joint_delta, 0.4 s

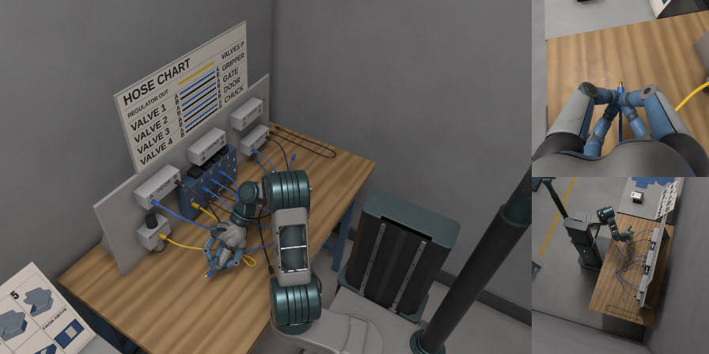R joints 77 62 27 116 -54 51 47, 48 -459 106, 63 -13 -76, -68 -57 -46, 5, tips 0 -11 153, 5 0 150, 0 13 154, -12 0 154. Torso joints 581. Base. Camera 557 41 1146, -62 -39 -69, -54 84 1

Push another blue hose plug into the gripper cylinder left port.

R470497534498576455450495t500515491i481500486m500471479r527500480 B500500500
